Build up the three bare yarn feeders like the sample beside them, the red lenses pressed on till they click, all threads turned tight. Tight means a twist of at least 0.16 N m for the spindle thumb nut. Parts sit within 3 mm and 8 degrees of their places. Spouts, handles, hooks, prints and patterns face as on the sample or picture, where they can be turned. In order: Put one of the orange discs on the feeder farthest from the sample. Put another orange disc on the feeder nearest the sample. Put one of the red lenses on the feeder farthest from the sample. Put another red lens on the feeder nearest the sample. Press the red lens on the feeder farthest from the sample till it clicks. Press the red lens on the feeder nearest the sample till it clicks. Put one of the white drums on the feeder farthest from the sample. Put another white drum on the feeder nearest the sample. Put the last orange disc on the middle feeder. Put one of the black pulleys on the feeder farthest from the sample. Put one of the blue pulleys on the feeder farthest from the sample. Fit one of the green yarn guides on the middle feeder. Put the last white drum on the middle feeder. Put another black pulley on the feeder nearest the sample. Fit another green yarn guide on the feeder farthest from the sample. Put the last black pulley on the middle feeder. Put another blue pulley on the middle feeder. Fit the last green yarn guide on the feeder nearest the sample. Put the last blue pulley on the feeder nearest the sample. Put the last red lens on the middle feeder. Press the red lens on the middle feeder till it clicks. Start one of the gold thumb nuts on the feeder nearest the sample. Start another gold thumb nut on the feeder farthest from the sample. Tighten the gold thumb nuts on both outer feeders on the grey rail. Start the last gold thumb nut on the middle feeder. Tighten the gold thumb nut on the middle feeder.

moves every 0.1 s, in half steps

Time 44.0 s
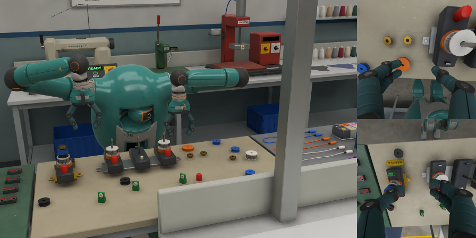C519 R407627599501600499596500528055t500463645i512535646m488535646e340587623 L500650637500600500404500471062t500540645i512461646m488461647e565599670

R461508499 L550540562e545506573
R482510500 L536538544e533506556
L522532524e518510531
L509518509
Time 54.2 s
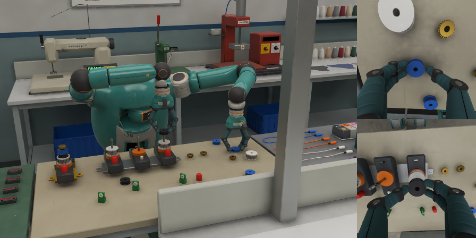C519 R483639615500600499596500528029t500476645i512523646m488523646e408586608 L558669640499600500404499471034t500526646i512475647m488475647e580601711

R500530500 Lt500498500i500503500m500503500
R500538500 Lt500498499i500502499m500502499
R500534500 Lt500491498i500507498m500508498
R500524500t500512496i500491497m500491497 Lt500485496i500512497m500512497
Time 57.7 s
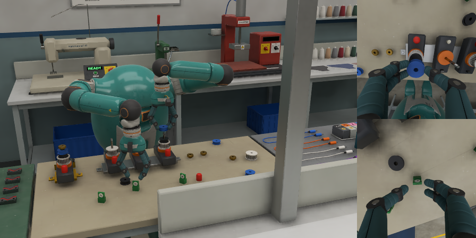C519 R459657556500600499599500487032t500475645i512524647m488524647e400601602 L482635616500600500404500471029t500523645i512478646m488478646e545591653

hold
hold
R500520500 L503504499
R500540500 L503508499
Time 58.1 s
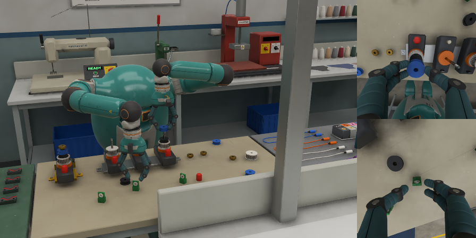C519 R459660556500600499599500487032t500475645i512524647m488524647e400601602 L482635616500600500404500471029t500523645i512478646m488478646e545592653

R500548500 L502510501
R502540501 L500508500
R500530500 L500508500
R500516500t500504500i500496500m500496500 L500512500
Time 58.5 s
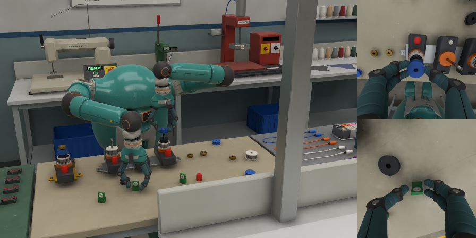C519 R459668556500600499599500487032t500475645i512524647m488524647e399606601 L482637616500600500404500471029t500523645i512478646m488478646e546593653

R500508500t500512500i500488500m500488500 L500518500
R500504500i500488500m500488500 L500524500
Rt500502499i500498499m500498499 L500526500
Rt500505497i500496497m500496497 L500526500t500488496i500509498m500509498
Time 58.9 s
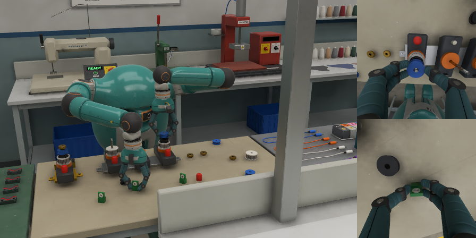C519 R460669556500600499599500488018t500482646i512516647m488517647e399607601 L482642616500600500404500471029t500523645i512478646m488478646e546595652

Rt500512494i500492496m500492496 L500518500t500496499i500503499m500503499
Rt500516494i500489496m500489496 L500508500t500501500i500499500m500499500
Rt500514494 Lt500502500i500498500m500498500
R500496500i500489496m500489496 Lt500503500i500497500m500497500
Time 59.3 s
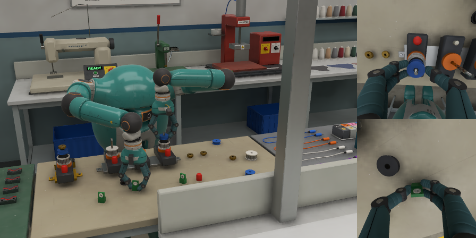C519 R459669556500600499599500487016t500484644i512516646m488516646e399607601 L482644616500600500404500471033t500526645i512476646m488476646e547596652

R500476504t500513495 Lt500504500i500496500m500496500
R500452513500498500500 L500496500t500506500i500494500m500494500
R497436534500492500500 L504476500
R495428557502488501500e465452503 L513456502i500496500m500496500
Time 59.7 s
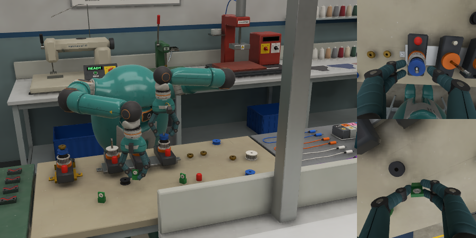C519 R459658561500600499600500491016t500484644i512516646m488516646e396602601 L483641616500600500404500471044t500531645i512470646m488470646e547595652

R493432574502486501500e458450509 L532452502t500506500i500493500m500493500
R492442585500486500500e456456508 L556458505
R492450591502486501500 L582478504
R493450592502486501500 L598500505
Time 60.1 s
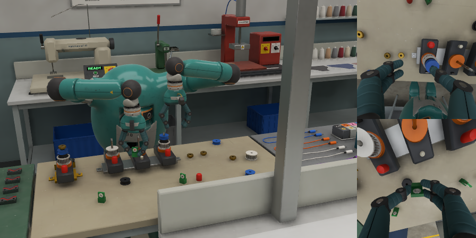C519 R457645580500600499600500502016t500484644i512516646m488516646e387592603 L497634617500600500404500471055t500536645i512465646m488465646e553592659

R491456593502488501500 L604520506
R491452593500488500500 L604524506
R491454593502486501500e485468513 L604528506
R493458592502486501500e489466514 L602528505e542512560
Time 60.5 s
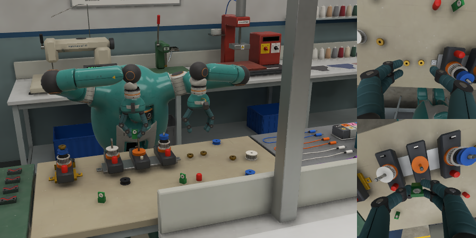C519 R456635601500600499599500512016t500484644i512516646m488516646e382586606 L520639618500600500404500471055t500536645i512464646m488464646e566597672

R493468592502486501500e492472512 L604530506e536508559
R491484587502488501500e496480509 L604528506
R494512568502490501500 L601528507
R497540547502490501500 L601528507
